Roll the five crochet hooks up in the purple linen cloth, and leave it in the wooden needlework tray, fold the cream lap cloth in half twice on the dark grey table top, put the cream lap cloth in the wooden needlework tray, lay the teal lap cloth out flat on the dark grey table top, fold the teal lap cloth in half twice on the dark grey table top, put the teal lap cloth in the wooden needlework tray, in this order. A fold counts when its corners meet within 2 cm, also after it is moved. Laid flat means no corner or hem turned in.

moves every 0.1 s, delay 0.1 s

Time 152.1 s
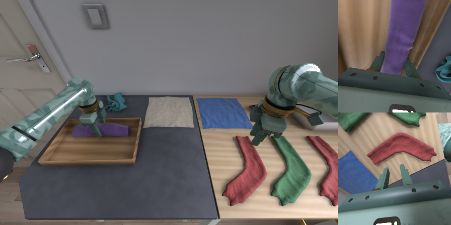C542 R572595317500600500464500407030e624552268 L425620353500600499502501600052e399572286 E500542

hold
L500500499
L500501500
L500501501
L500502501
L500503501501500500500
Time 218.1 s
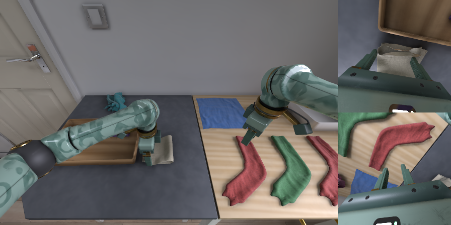C542 R568596317500600500422500438035e622550270 L483622325500600500502500600091e418576293 E500542

L500489499e500497502
L500488500
L500489500
L500490500
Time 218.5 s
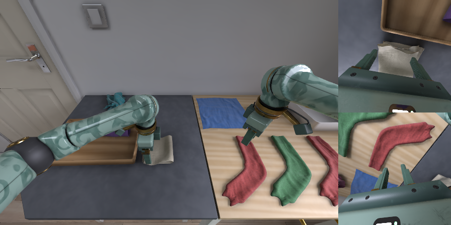C542 R568595317499600500422500438035e622550270 L483618325500600500502500600091e418574294 E500542

L500492499
hold
hold
hold
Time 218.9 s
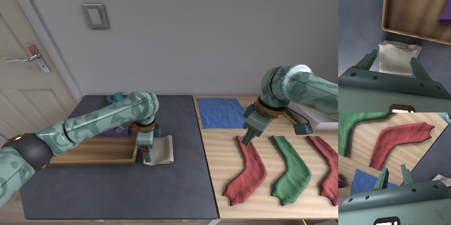C542 R568595317500600500422500438035e622550270 L483615325500600500502500600091e418572295 E500542

L499499500500496500497
L499498501500492500490
L498497502500489500500
L498497502500486500492
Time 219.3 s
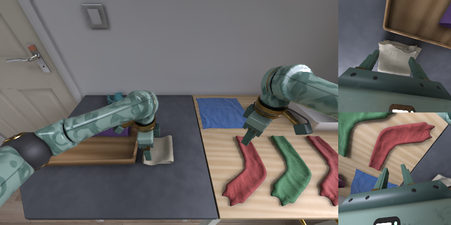C542 R568595317500600500422500438035e622550270 L483615326500600500494500600081e417571295 E500542

L498496502500485500500
L497496502500484500493
L497497502500484500500
L497497502500484500493
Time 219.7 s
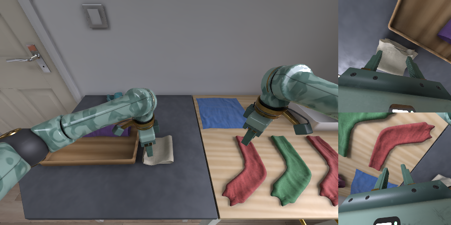C542 R568595317500600500422500438035e622550270 L482613327500600500471500596066e416568296 E500542

L498496502500484500500
L498496502500484500493
L498497502500484500500e499497500
L498497502500484500496
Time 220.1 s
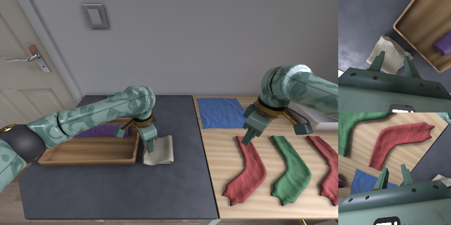C542 R568595317500600500422500438035e622550270 L481612328500600500449500586053e415566297 E500542

L498498502500484500500
L498499502500485500500
L498499501500485500500
L498500501500484500497
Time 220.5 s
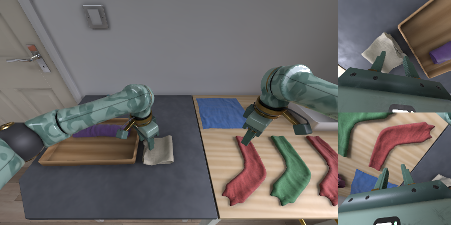C542 R568596317500600500422500438035e622550270 L480612329500600500428500570049e414564297 E500542

L499500501500484500500
L499500501500484500500
L499500501500484500500
L499500501500484500496
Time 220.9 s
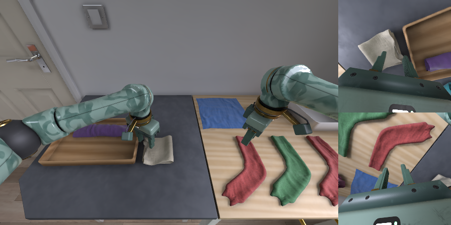C542 R568596317500600500422500438035e622550270 L479612330500600500415500553046e414563297 E500542

L499500501500484500500e500500500
L499500501500484500500
L499501501500484500500
L499500501500485500496
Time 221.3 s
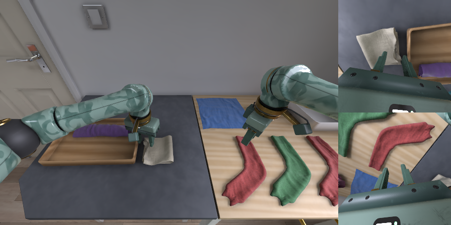C542 R568596317500600500422500438035e622550271 L479612330500600500405500531042e414562297 E500542

L499500501500485500500
L499500501500485500500
L499500501500487500500
L499500500500491500500
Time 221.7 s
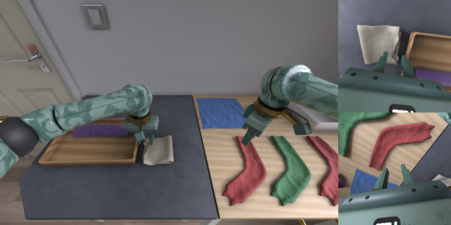C542 R568596317500600500422500438035e622550271 L479613331500600500400500508038e413560298 E500542

L499500500500495500500
hold
hold
hold
L500499498500504500500
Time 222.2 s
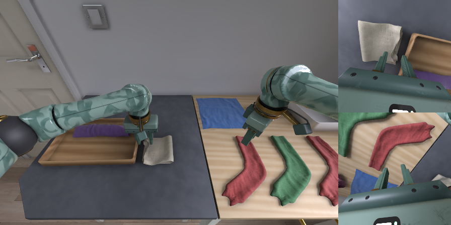C542 R568596317500600500422500438035e622550271 L478613331500600500400500502038e413560298 E500542

L500500498500509500496
L500500497500513500500
L500500496500515500493
L500500496500516500500
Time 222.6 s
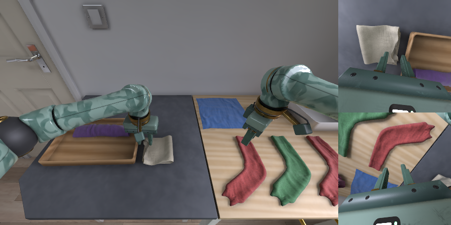C542 R568596317500600500422500438035e622550271 L478613331500600500401500513034e413560298 E500542

L500501496500517500500
L500501496500517500500
L500500496501517500495e500507498
L500500496501516500500e500507498
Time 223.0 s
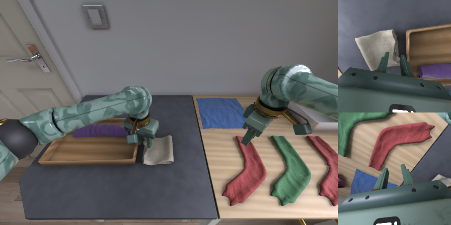C542 R568596317500600500422500438035e622550271 L478613329500600500407500538031e413562297 E500542

L499500496500516500500e500505499
L500500496500517500500
L500500496500517500495
L500501497500517500500
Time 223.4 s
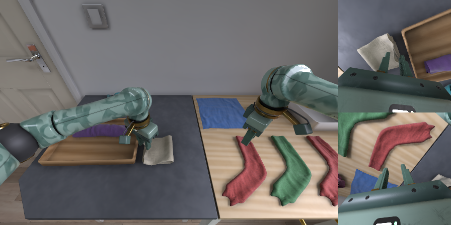C542 R568595317499600500422500438035e622550270 L478613327500600500420500560026e412564296 E500542

L499501496500517500500
L500501496500516501500
L500501496501517501497
L500502496501517500500
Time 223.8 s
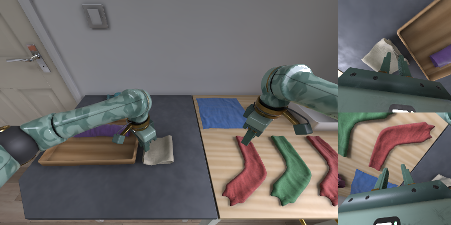C542 R568595317500600500422500438035e622550270 L478614326500600500437500578021e412566296 E500542

L499502495501516500500
L499502495500517500500
L500502495501517500497e500509496
L500502496501517500500
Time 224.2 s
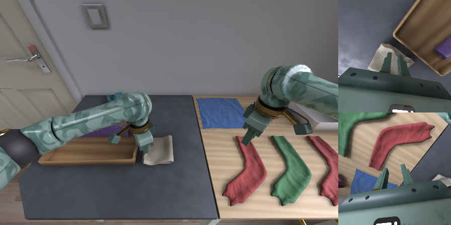C542 R568595317500600500422500438035e622550270 L478615324500600501459499591018e412568295 E500542

L500503496501517501500
L500502496501516501500
L500502495501516500500
L499503496501514500500
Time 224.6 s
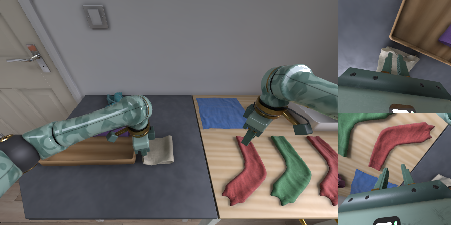C542 R568596317500600500422500438035e622550270 L478616323499600503483497599015e412571293 E500542

L499505497500512500497
L500507498500508500500
L501509498500504500500
L500510499
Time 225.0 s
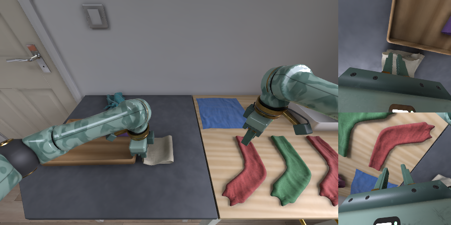C542 R568596317499600500422500438035e622550270 L478619322500600503501497600012e411573292 E500542

L500510499
L500508499
L500505500
L500503500
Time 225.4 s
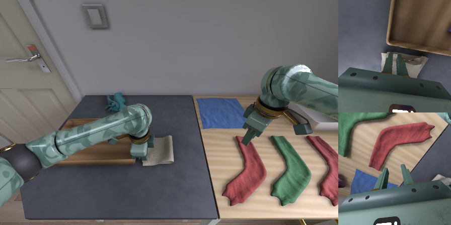C542 R568596317500600500422500438035e622550270 L478623321500600503502497600011e411576290 E500542

hold
hold
hold
hold
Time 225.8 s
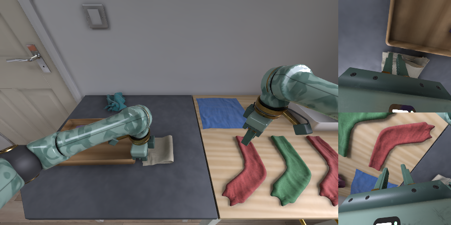C542 R568596317500600500422500438035e622550271 L478624321500600503502497600011e411577290 E500542

hold
L500501499
hold
L500501500
L500501500
L500501500500500500508
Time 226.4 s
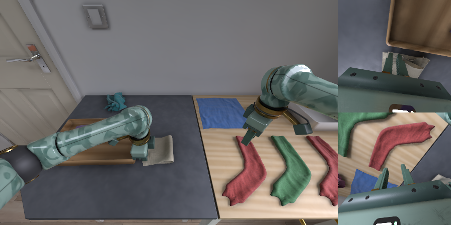C542 R568596317500600500422500438035e622550271 L478624321500600503502497600011e411577290 E500542

L499501501
L499501502500500500513
L500501503
L500500504500500500508
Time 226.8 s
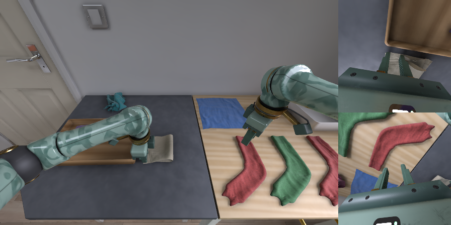C542 R568596317500600500422500438035e622550271 L478624322500600503502497600025e412577290 E500542

L500500504
L500501504500500500507
L500500504
L500499504500500500507
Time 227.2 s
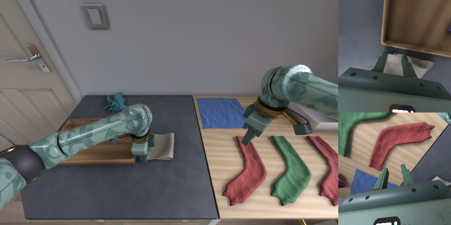C542 R568596317500600500422500438035e622550271 L478624324500600503502497600040e412577290 E500542

L500499504
L500500504500500500507
L500500503
L500500503
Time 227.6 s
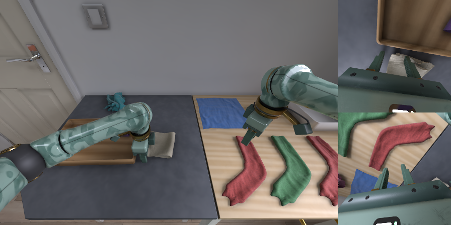C542 R568596317500600500422500438035e622550270 L478624326500600503502497600054e413577291 E500542

L500501503
hold
hold
hold
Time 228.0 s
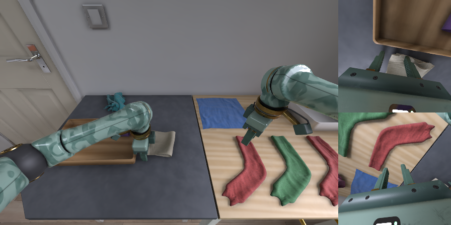C542 R568596317500600500422500438035e622550271 L478624327500600503502497600054e414577291 E500542

L500496499
L500492499499500500500
L500487500
L500484502498500500497
L501485506
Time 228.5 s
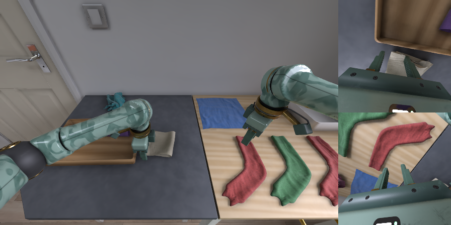C542 R568596317500600500422500438035e622550270 L478621327500600503502497600054e413575292 E500542

L502487511499500500493
L502491516
L503493521500500500494
L504494524
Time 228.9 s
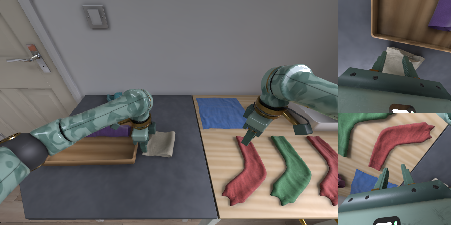C542 R568596317500600500422500438035e622550271 L479616331500600501503499600045e416571295 E500542

L504495525500499500494
L504495524
L504495524501500500500
L503496520
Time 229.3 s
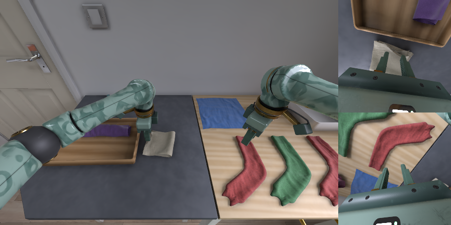C542 R568596317500600500422500438035e622550270 L481614343500600499502501600033e425567299 E500542

L502497515
L501497508
L501498503501500500497
hold
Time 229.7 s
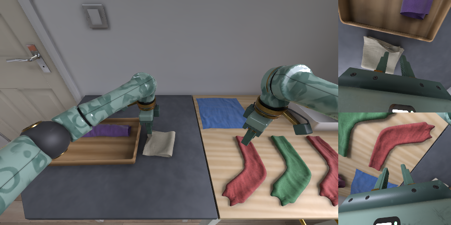C542 R568596317500600500422500438035e622550270 L482613348500600500502500600033e428566300 E500542

L500500499
hold
hold
hold
L502502498500501500496
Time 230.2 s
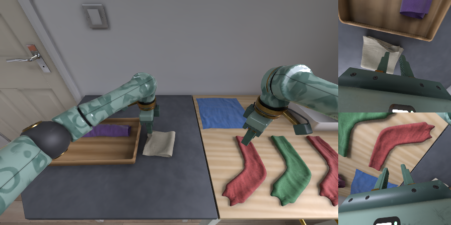C542 R568596317500600500422500438035e622550270 L482613348500600501502499600030e428566300 E500542

L505504497500503500487
L508506496500504499500
L509508495500504499495
L508509495500504500500
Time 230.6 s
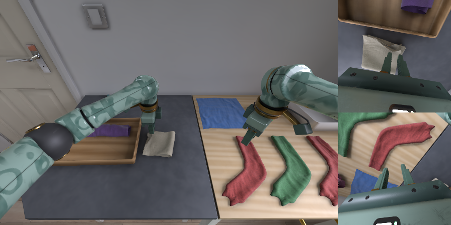C542 R568596317500600500422500438035e622550270 L484615347500600500506500600012e429567299 E500542

L506509496500503500500
L503508498500502500500
L499507499
L496507499
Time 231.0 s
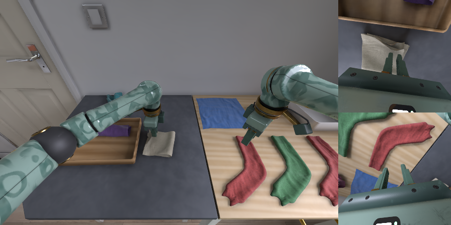C542 R568596317500600500422500438035e622550270 L486619346500600500511500599012e431570299 E500542

L495506499
L494505500
L494504500
L495504499
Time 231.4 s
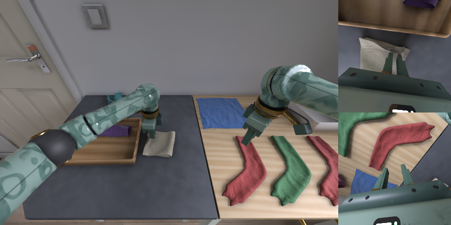C542 R568596317499600500422500438035e622550270 L484622346500600500511500599012e430572298 E500542

L495504499
L495504499
L496503499
hold
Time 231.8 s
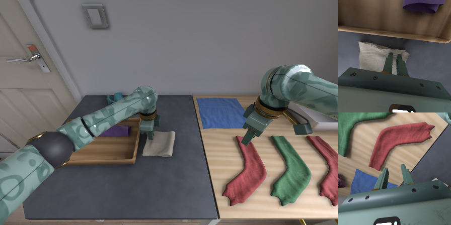C542 R568596317500600500422500438035e622550270 L482624346500600500511500599012e428573297 E500542

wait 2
L500500500
L500501500
L500502500
L499502500
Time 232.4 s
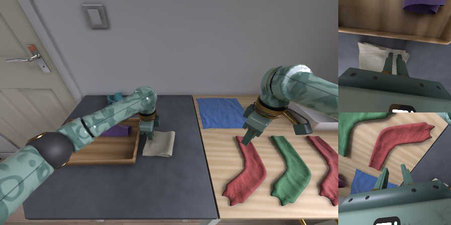C542 R568596317500600500422500438035e622550271 L482624346500600500511500599012e428573297 E500542

L499502499
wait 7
L500500500
L500497501
L500493501
L501490502
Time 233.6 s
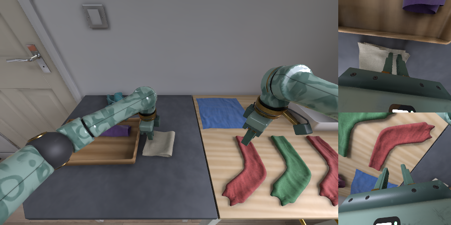C542 R568596317500600500422500438035e622550270 L482624346500600500511500599012e428573297 E500542

L502487504499499500500
L503486506499498500500
L503485507500498500500
L504486507500498500500
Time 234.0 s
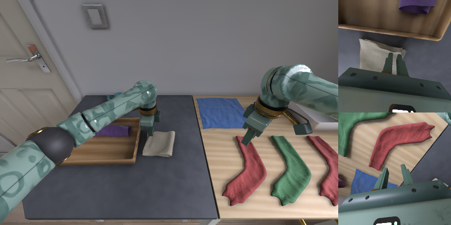C542 R568596317500600500422500438035e622550270 L482619348500600499509501600012e429570299 E500542

L504488507500498500500
L503491505500498500500
L501494502
hold
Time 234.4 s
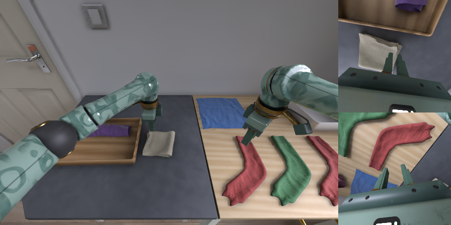C542 R568596317500600500422500438035e622550270 L484614351500600499506501600012e433566300 E500542

hold
L500500500
hold
L499499499500499500500
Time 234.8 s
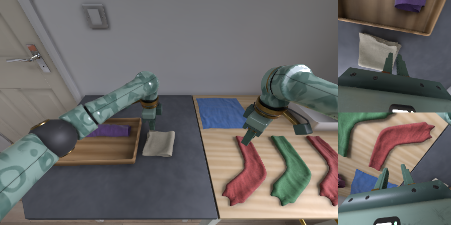C542 R568596317500600500422500438035e622550270 L484614351500600499506501600012e433566300 E500542

L494494498500496500500
L488490497501493500503
L483488495501490500500
L479488495500486500504
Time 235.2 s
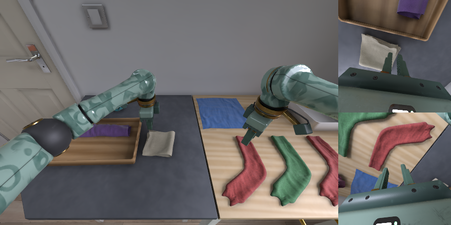C542 R568596317499600500422500438035e622550270 L481611350500600500498500600015e429565300 E500542

L478491495500484500500
L478495495500484500504
L478498494499483500500
L479499494499483500504
